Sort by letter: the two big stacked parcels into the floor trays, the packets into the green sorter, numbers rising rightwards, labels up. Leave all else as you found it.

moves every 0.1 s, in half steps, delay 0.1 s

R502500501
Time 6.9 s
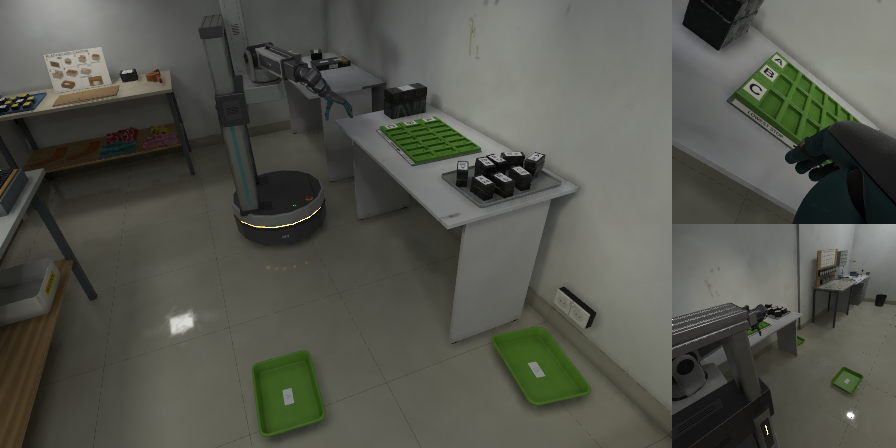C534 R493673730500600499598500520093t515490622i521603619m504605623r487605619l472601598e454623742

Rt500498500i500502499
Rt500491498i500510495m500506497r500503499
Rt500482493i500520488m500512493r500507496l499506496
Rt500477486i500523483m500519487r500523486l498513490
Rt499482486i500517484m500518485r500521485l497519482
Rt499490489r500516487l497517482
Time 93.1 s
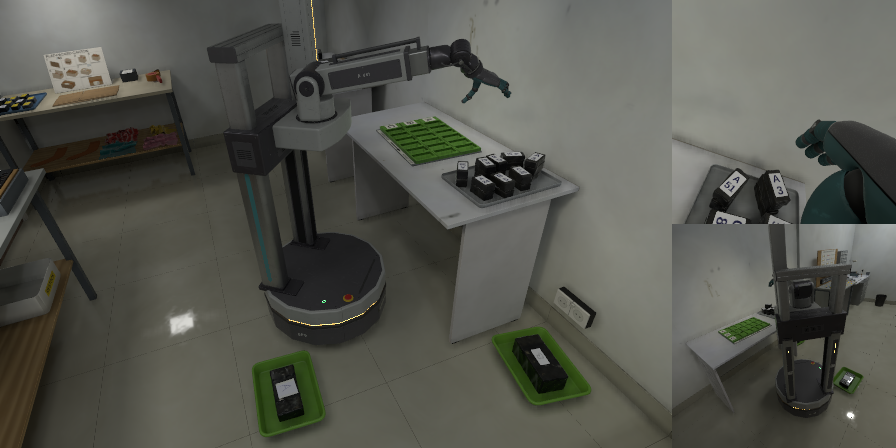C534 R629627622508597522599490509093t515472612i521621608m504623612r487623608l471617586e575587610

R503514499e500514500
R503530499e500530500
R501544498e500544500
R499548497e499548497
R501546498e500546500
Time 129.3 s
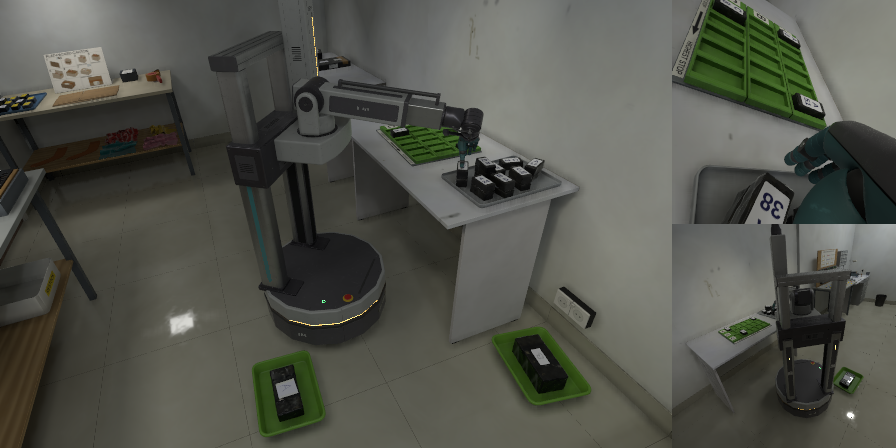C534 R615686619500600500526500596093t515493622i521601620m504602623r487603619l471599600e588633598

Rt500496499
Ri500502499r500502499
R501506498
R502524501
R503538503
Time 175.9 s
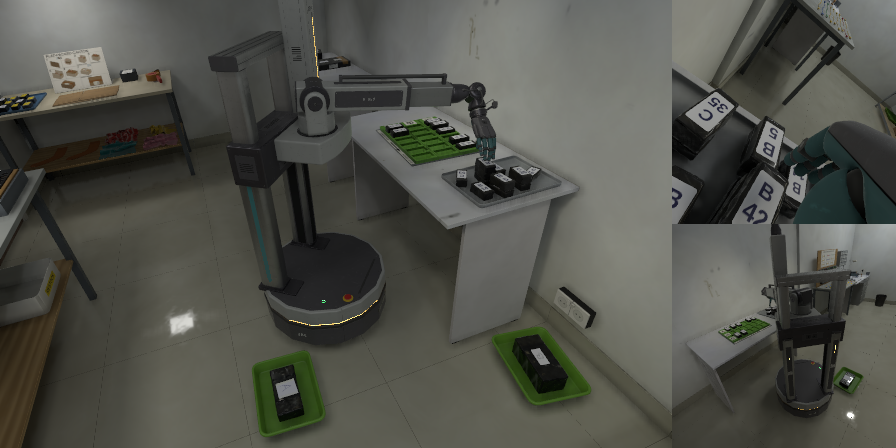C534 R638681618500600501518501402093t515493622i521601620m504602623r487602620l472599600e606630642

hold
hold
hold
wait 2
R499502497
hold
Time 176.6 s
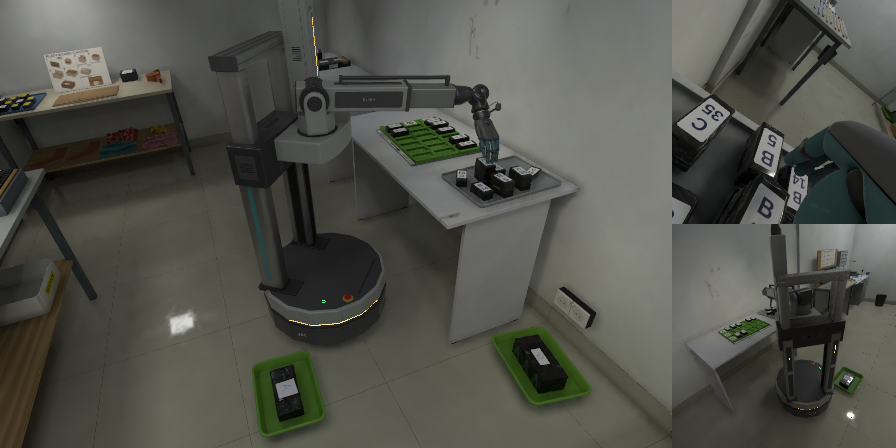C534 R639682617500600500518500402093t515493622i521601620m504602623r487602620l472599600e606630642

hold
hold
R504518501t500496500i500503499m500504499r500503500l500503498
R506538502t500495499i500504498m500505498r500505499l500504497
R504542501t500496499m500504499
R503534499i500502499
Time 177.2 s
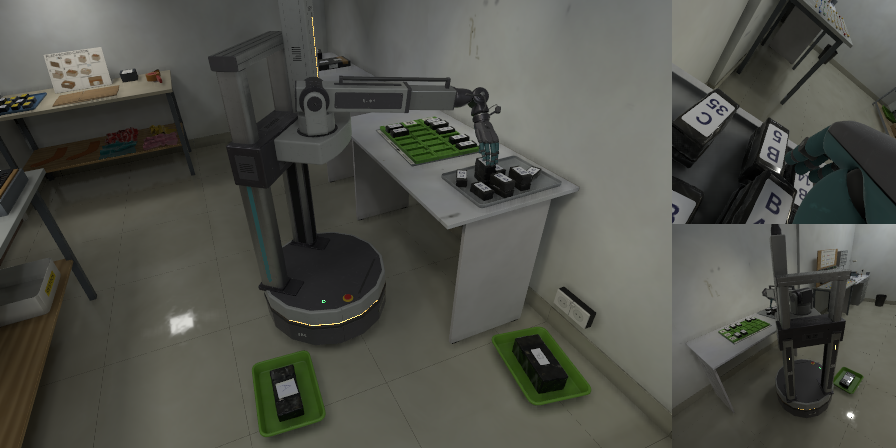C534 R640686617500600500518500402093t515490622i521603619m504605622r487605619l472602598e607634642

R501520498
hold
hold
Rt500502501i500499501m500498501r500499501l500498502
Rt500505501i500496502m500495501r500495501l500495503
Rt500508501i500493503m500492501r500492501l500493504
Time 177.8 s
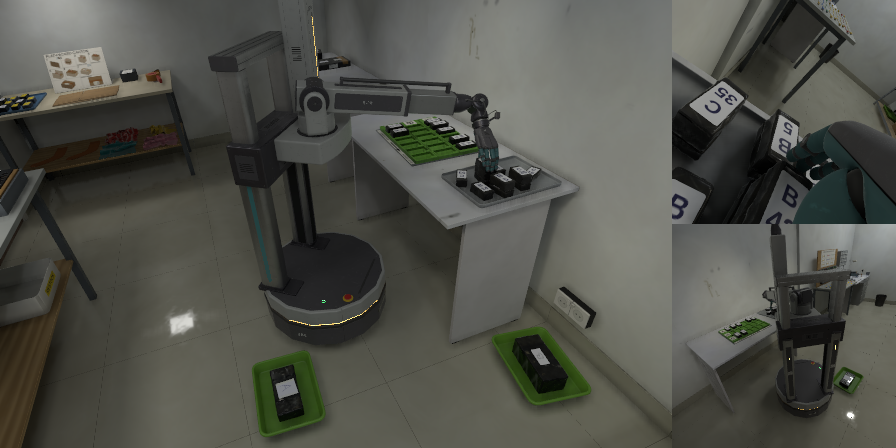C534 R640691617500600500518500402093t515488621i521605618m504606622r487607619l472603598e607638642

Rt500510500i500490503m500490500r500490500l500496502
Rt500505500i500496501m500496500r500496500l500496502
Rt500499500i500501500m500496500r500496500
Rt499504501i500499501m500501500r501500500l500497501
Rt499510501i500495501m500498500
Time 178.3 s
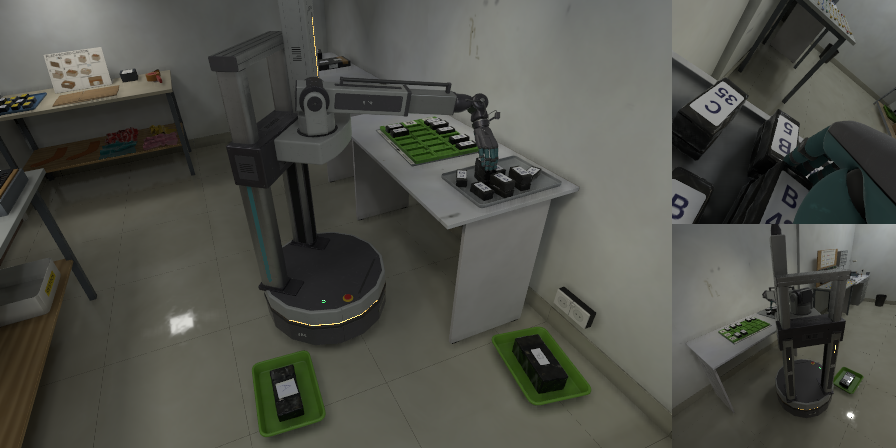C534 R640691617500600500518500402088t516495622i521600620m504598623r487598620l472596602e607638642

Rt500516501i500493502m500498500
Rt500514501m500497500r500499500
R499498497r500498500
R497488503m500496501
R495478515500498500500r500497501
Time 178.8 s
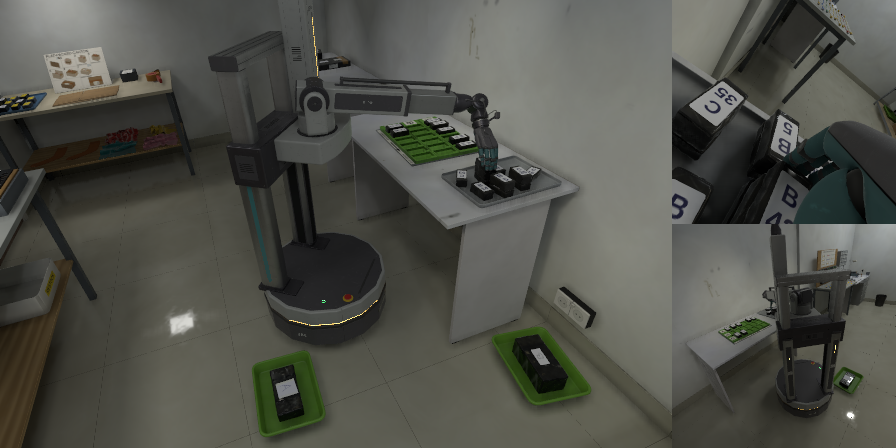C534 R640690617500600500518500402087t515497622i521599621m504598623r488598619l472594602e607638642

R486480540500486500500
R475490565500472500500
R467496586500456500500
R463500597500446500500m500497500r500499500
R463502597502444501500
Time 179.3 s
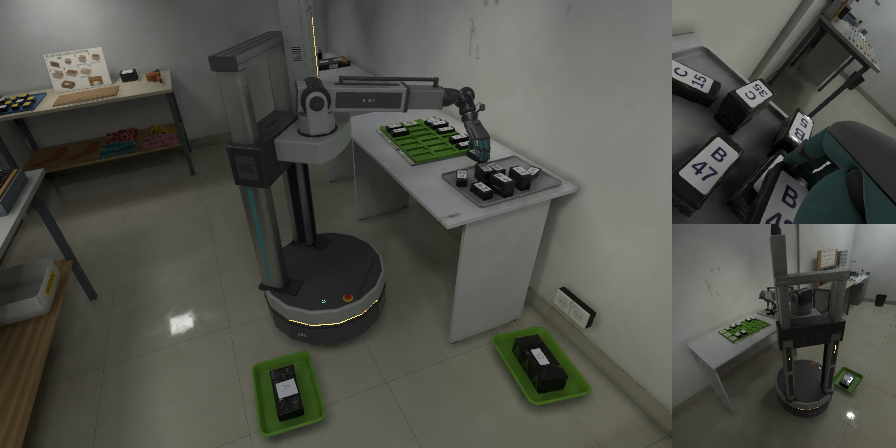C534 R634687634500600499542499409086t515497622i521599621m504598623r488598620l472594602e597634652

R465502594502442501500
R466502590502442501500
R469502589502442501500
R469502587502442501500
R469504587503442499500
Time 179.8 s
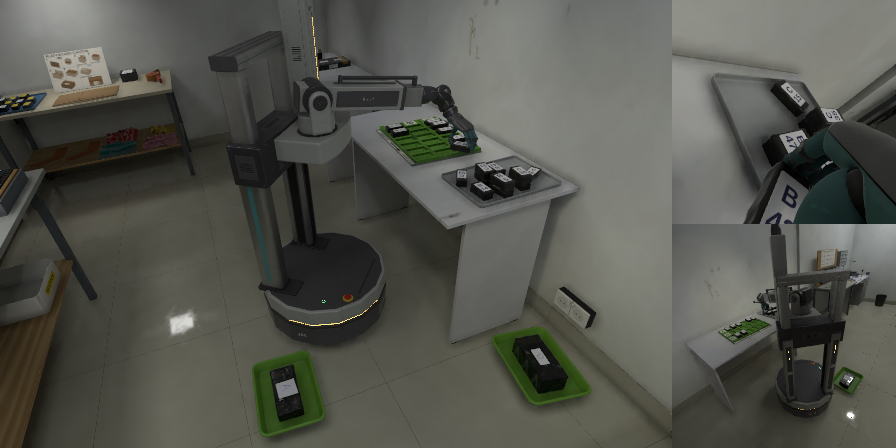C534 R625688660500600499583499444087t515497622i521599621m504598623r488598619l472594602e578635665

R467504588503442499500
R467506588502442501500
R467508592504440501500
R466510596504442501500t501513501r499498501
R466516596502446501500
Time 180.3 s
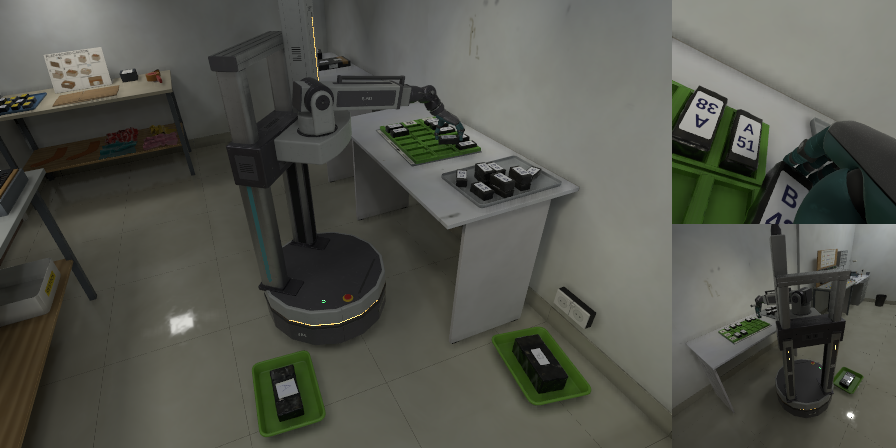C534 R616689685501600499600499495087t515497622i521599621m504598623r488598620l472594602e566636672

R467522592502452501500
R477528566504466501500
R487530536504482501500r500499500
R497520514
hold
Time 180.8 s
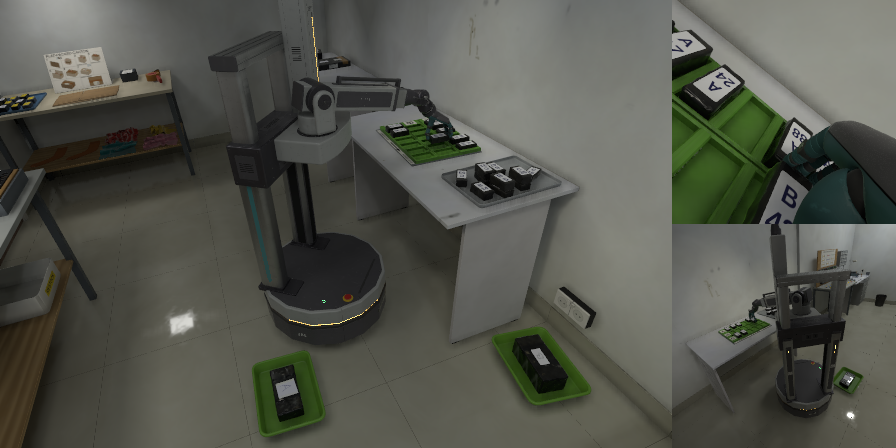C534 R609696703501600500596500526087t516497622i521599621m504598623r487598620l472594602e562641680

R501500498500500500500
hold
hold
R503500497
R503504497
R503508497t499513501r501499500
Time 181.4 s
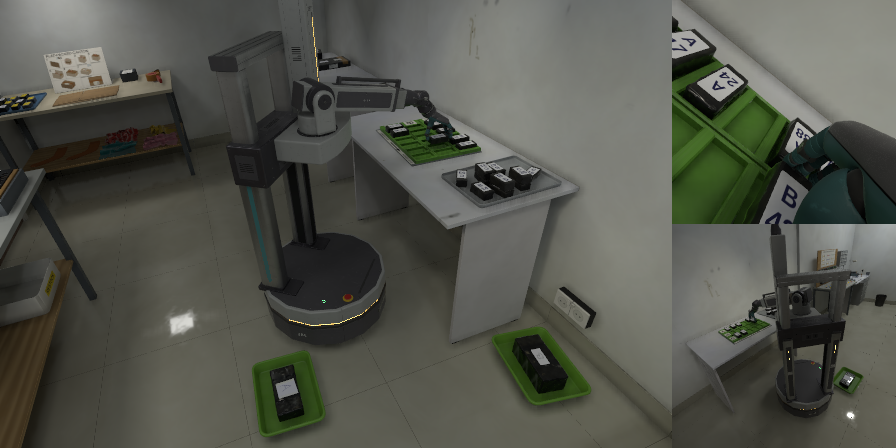C534 R610696703501600500596500526087t516497622i521599621m504598623r487598620l472594602e562641680

R501510496502498501500
R501510498
R501510498500500500500
R501512498
R501512498
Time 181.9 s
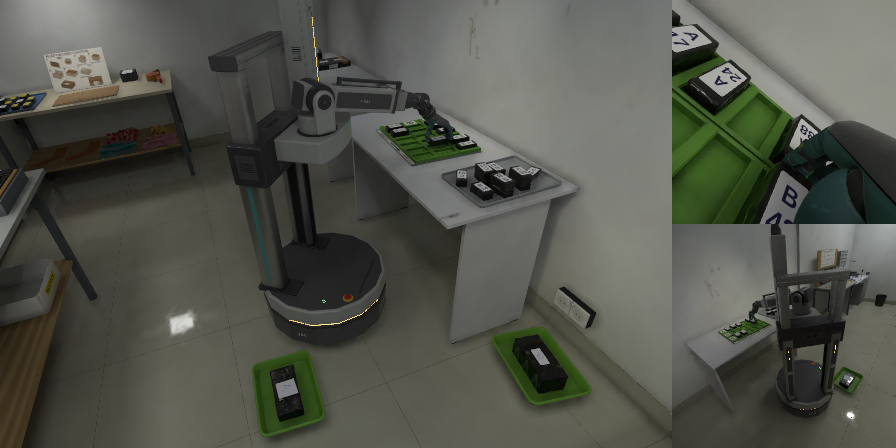C534 R610699703500600500596500527087t515497622i521599621m504598623r487598620l472594602e563644680

R501510498
R501510498
R501510498
R501510498
R501510498
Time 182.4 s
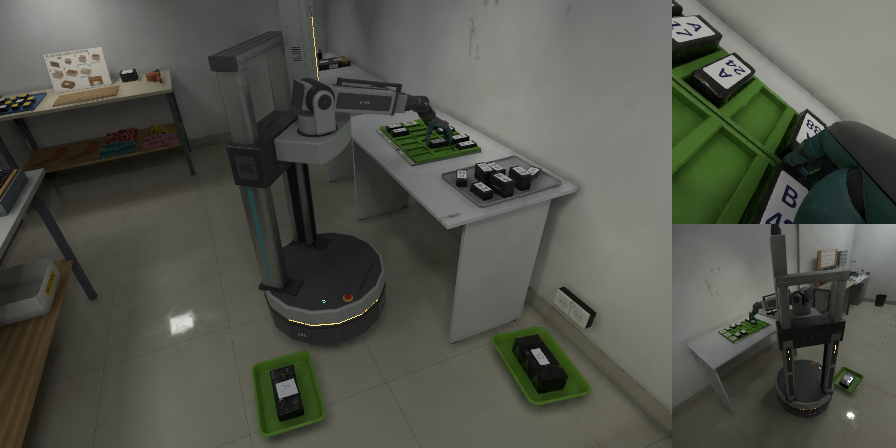C534 R610702703500600500596500527087t515497622i521599621m504598623r487598620l472594602e563646680

R501510498
R501510498
R501510498
R501498498
hold
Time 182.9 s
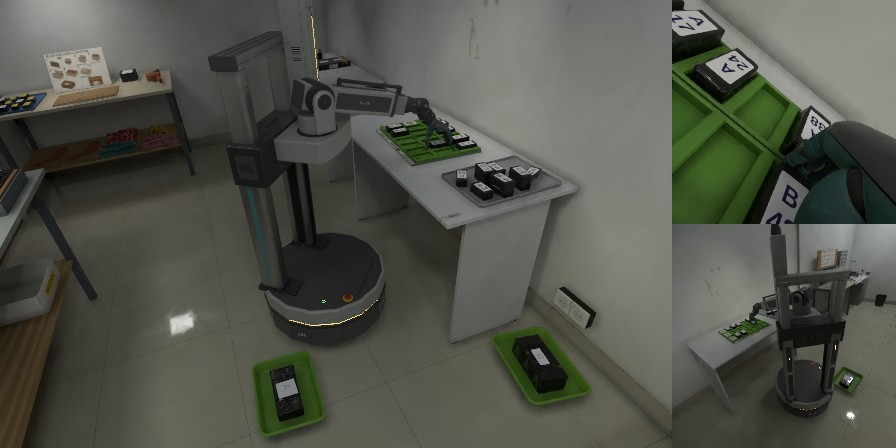C534 R610704703501600500596499527087t515496622i521599621m504598623r487598620l472594602e563648680

hold
Rt501513501i499495501m501497500r500498501
hold
hold
hold
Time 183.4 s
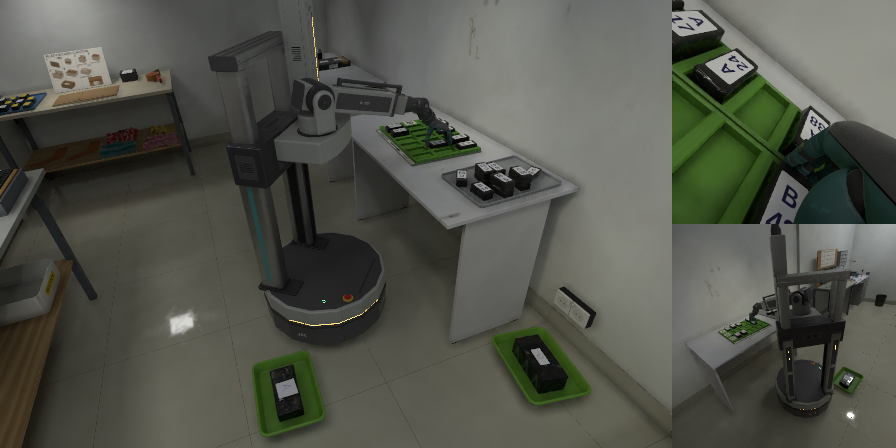C534 R610704703500600500596500527087t515497622i521599621m504598623r487598620l472594602e563648680

Rt500508501i500497501m500498500r500499500
Rt500502500i500499500m500499500r500500499
Rt500499500i500501500m500501500r500501500
Rl500501499
Rt500499500i500501500m500502500r500501501l500502499
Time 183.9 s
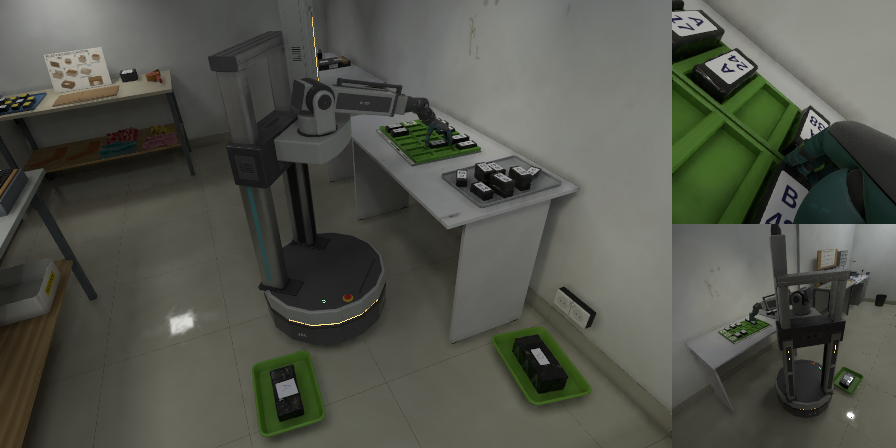C534 R610704703500600500596500527089t515495622i521600620m504598623r487599620l472594602e563648680

Rt500499500i500501500r500502500
R501496496t500498500m500502500r500501500
R501482496i500501500m500502500
R506468489t500499500m500502500
R513460470r500501500l500504498
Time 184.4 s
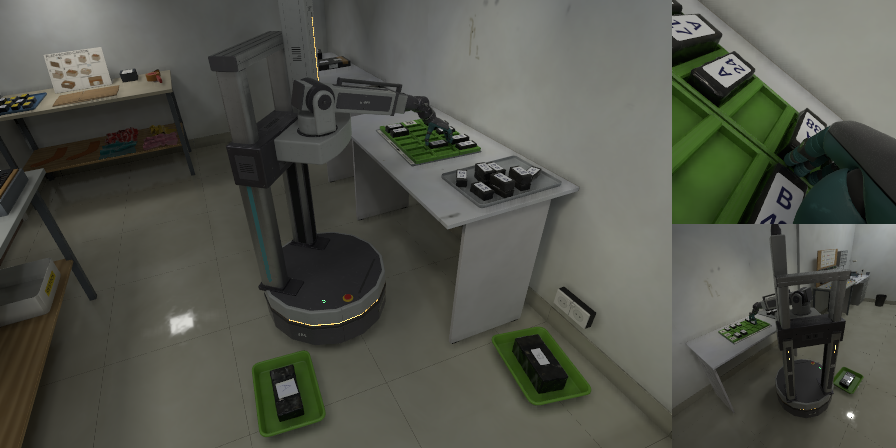C534 R610702702500600500596500527093t515493622i521601620m504601623r487601620l472596601e563646680

R519458445500498500500
R530462415r500501499l500502499
R539468395500498500500r500501499
R543476384499496502500l501499501
R545480380
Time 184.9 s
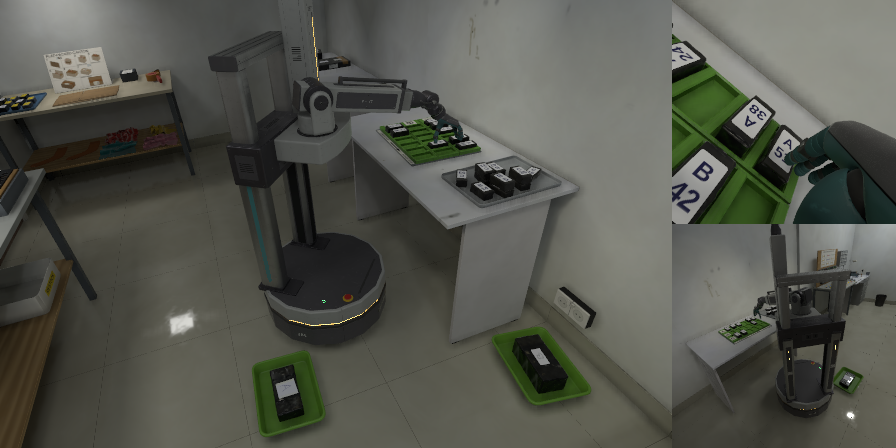C534 R617692682500600500596500529093t515493622i521601620m504602623r487602619l472599600e567638666

R545486378500498500500
R545490380500496500500l499501499
R545490380
R543492377498496499500
R543494377l500499501
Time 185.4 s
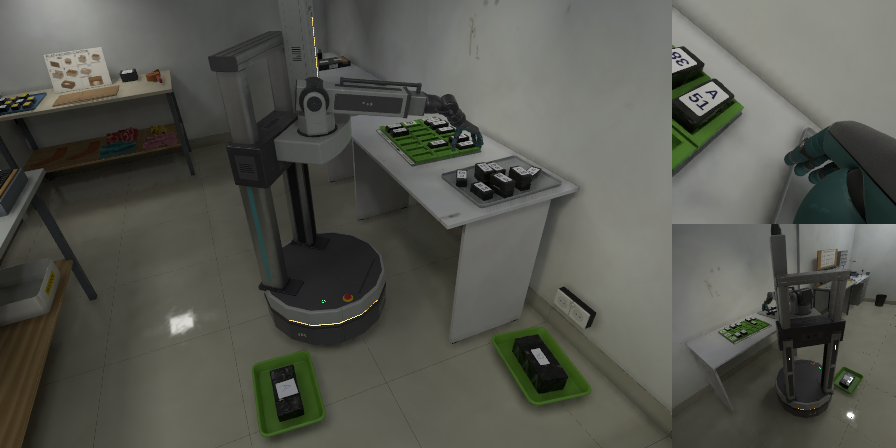C534 R629688650500600500595500532093t515493622i521601620m504602623r487602619l472599599e578635639

R543494379500496500500l501499501
R543494379500496500500
R545494378l500501499
R545494378498498499500
R542496381500496500500
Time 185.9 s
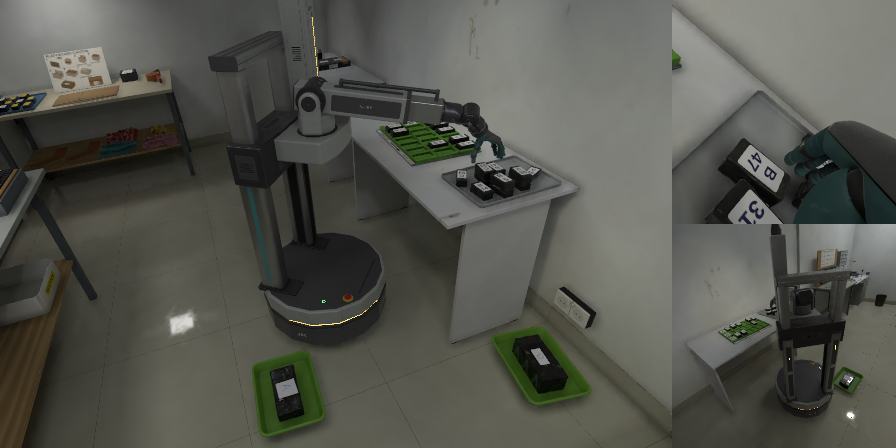C534 R640687617500600501594500535093t515493622i521601620m504602623r487602619l472599600e590634612

R539498391
R533502406
R523508434498500499500
R513510462
R505506485
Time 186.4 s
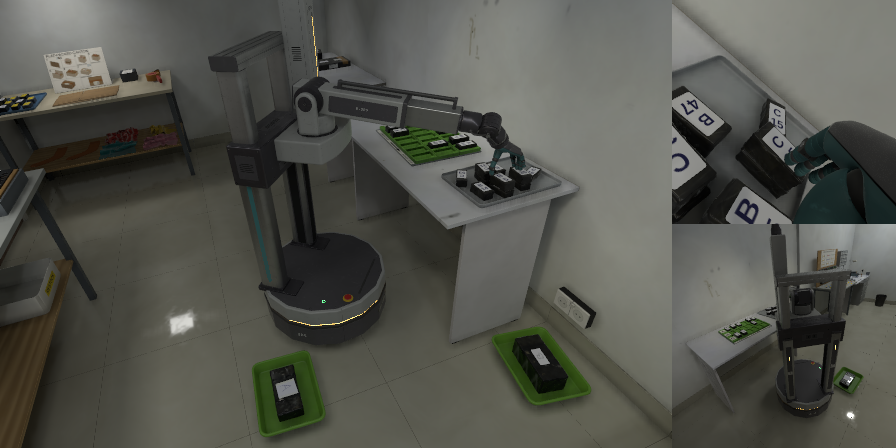C534 R648687593500600500593500537093t515493622i521601620m504602623r487602619l472600600e601635589

hold
R501500498
hold
Rt500502500i500498501m500498500r500497500l500499501
Rt500506500i500495502m500494500r500493500l500496502
Rt500509500i500492502m500491500r500490500l500494503
Rt500511500i500490502m500489500r500489500l500492504
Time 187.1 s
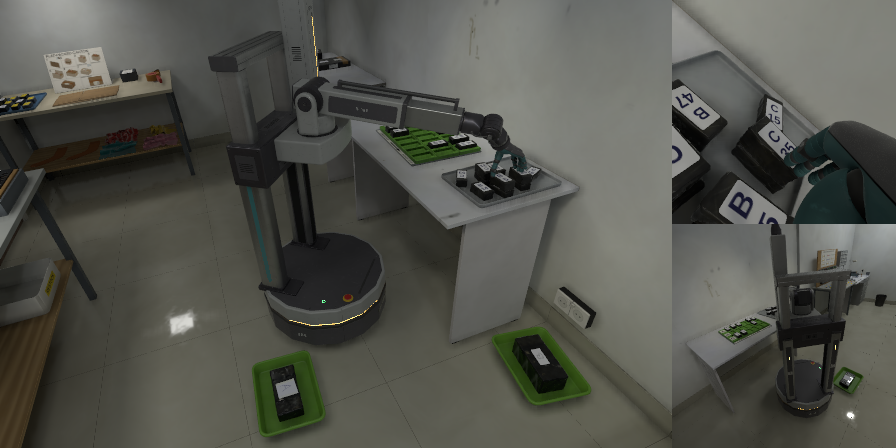C534 R649688592500600500593500537089t515495622i521599620m504600623r487599619l472598600e601635587

Rt500511500i500489502m500489500r500490500l500492503
Rt500507500i500492501m500495500r500494500l500495502
Rt500502500i500495501m500495500r500496500l501497501
Rt499500500
Rt499501500l500498501
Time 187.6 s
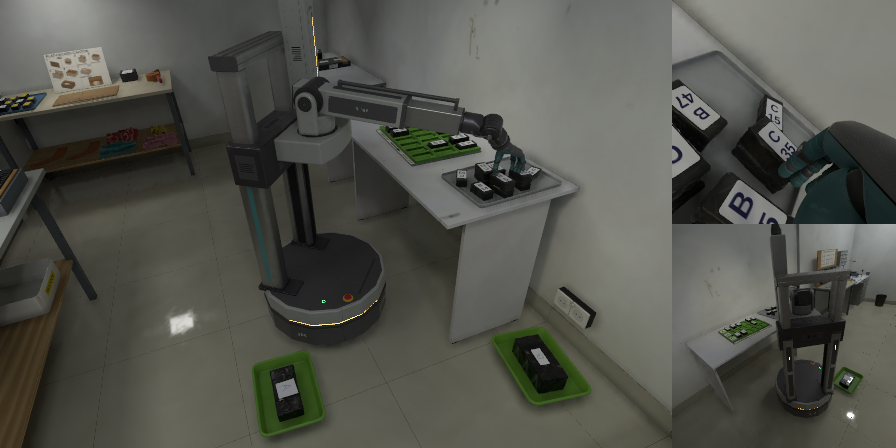C534 R649688592500600500593500537063t516508622i521586623m504587623r487586619l472589604e601635587

Rt500503500i500499500
Rt500503500m500498500
Rt500499500i500503500m499500500
R499502502t500501500i500501500
R495510509t500503500m500500499
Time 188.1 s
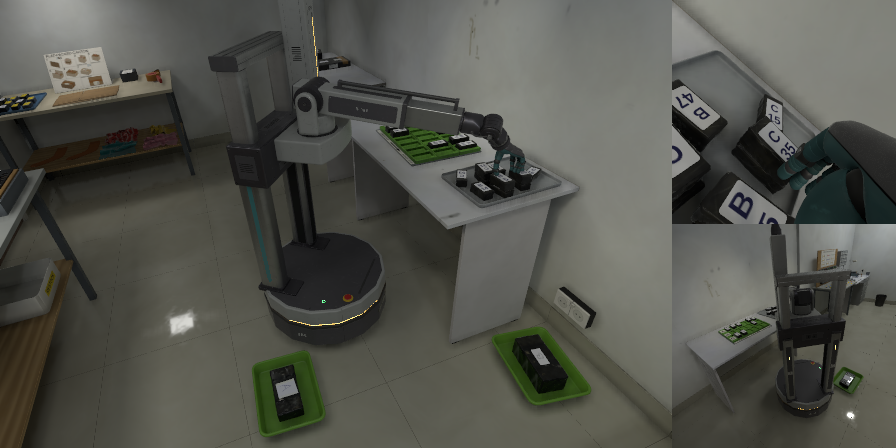C534 R649688592500600500593500537059t515510622i521585623m504584623r487585619l472587605e601635587

R493520514500498500500t500500499i500502500m500501500
R495530513t500499500i500499500
R497534508t500503500i500501500m500499500
R499530502t500508500i500497501m500497500
R500520500t501513499i500496501m500496500
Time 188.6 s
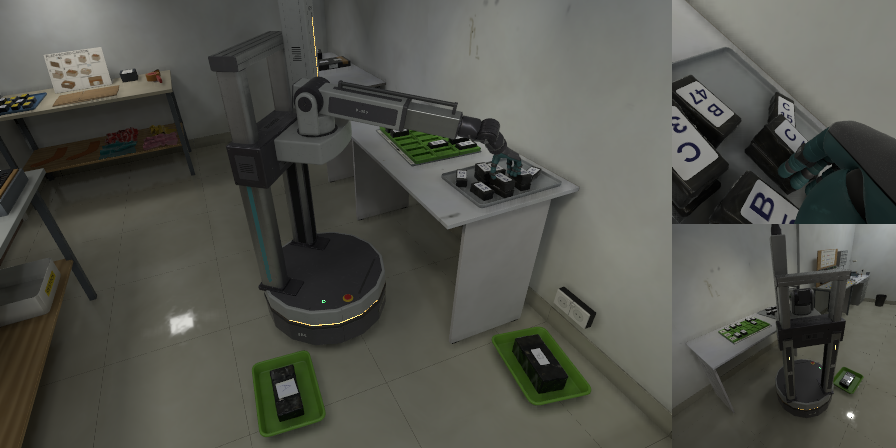C534 R648694595500600500593500538060t515511622i521586623m504585623r487585619l472587605e600640589

Rt500496500i500501500m500502500r500501500
Rt500493500i500500499m500502500r501500500
hold
Ri500499500
Rt500501500i500499500m500498500r500497500l500498501
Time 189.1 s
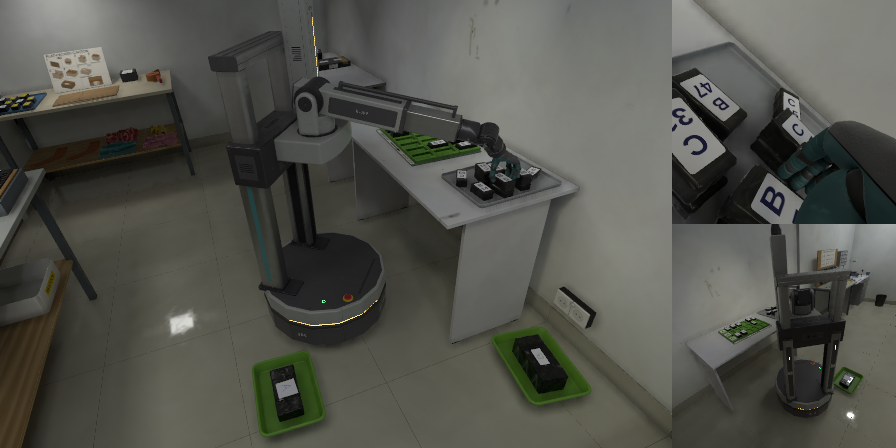C534 R648696595500600500593500538058t515511622i521585623m504584623r488586619l472587605e600643590

Rt500505500i500496500m500494500r499494500l501495501
Rt500508500i500492500m500491500r499491500l501492502
Rt500510500i500490500m500489500r500490500l500490502
Rt500508500i500494500m500495500r500495500l500492501
Ri500495500m500496500r500495500l500497500
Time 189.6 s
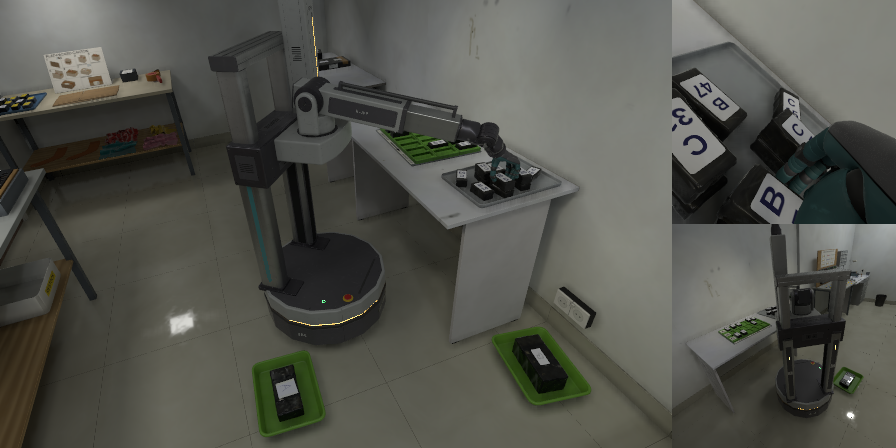C534 R648696595500600500593500538044t515518622i521577623m504576623r487577619l472579607e600643590

Rt500496500i500499500m500499500r500495500l500497500
R501502498t500501499i500496500m500497499l500497500
Rt500507498i500495499m500497499r500499500
Rt500509498i500494499m500497499r500498500
R499496497t500512498i500492499m500494499r500497499l500498500
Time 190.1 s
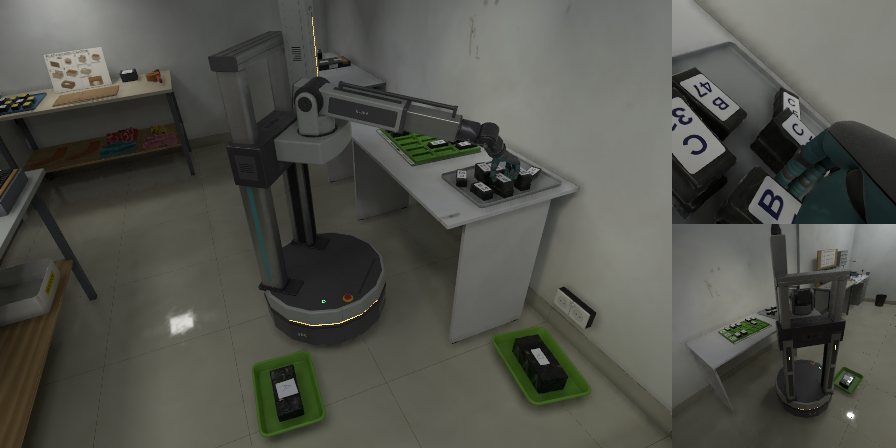C534 R648696595500600500593500538041t516517622i521573623m504573623r487572620l472572607e600643590

R501480498l500496500
R498462506
R490452528500494500500r500499500
R480452557500488500500
R471464589500482500500
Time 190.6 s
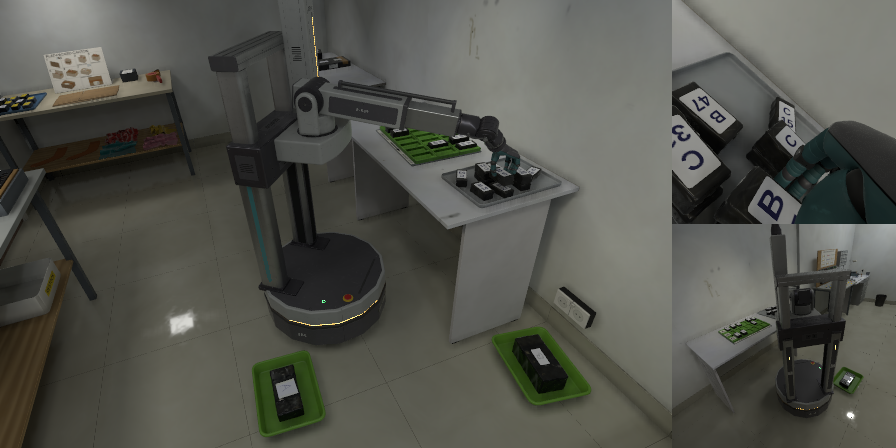C534 R647690598500600500592500539039t516517622i521572623m504572623r487571619l472568607e599637592

R462480614500476500500
R457492623502472501500
R456496624502470501500
R456498624502468501500
R459500623502468501500
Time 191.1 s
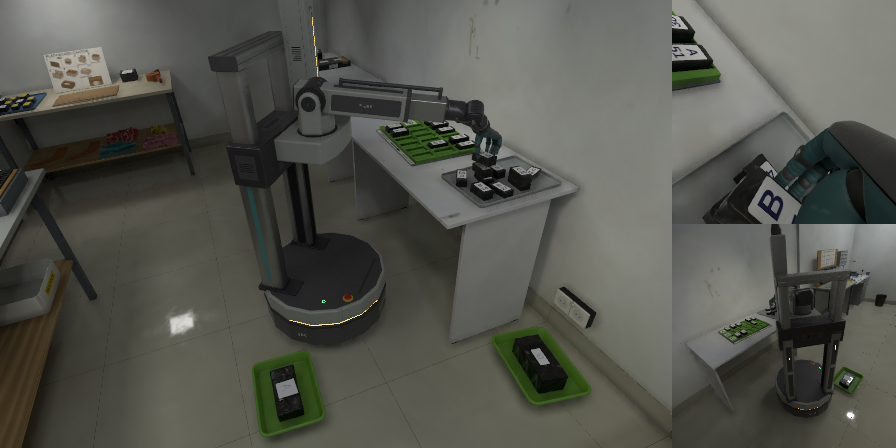C534 R637684628500600499581500559040t515517622i521572623m504572623r487571619l472568607e592632613

R458500625502466501500
R456500624502466501500
R456500624502466501500
R458500625502464501500
R458500625501464503500
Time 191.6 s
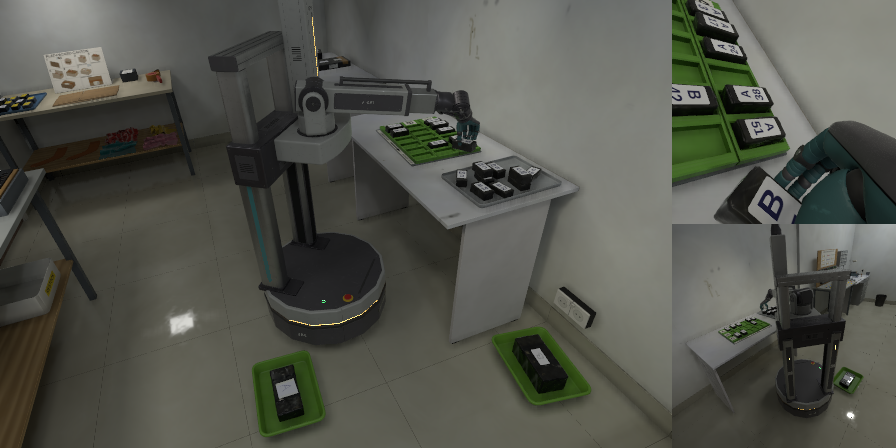C534 R625684662500600499559500580040t515517622i521572623m504572623r487571619l472568607e587632637

R458500625502464501500
R458500625504464501500
R458502625504464501500
R459502623502464501500
R459502623502466501500
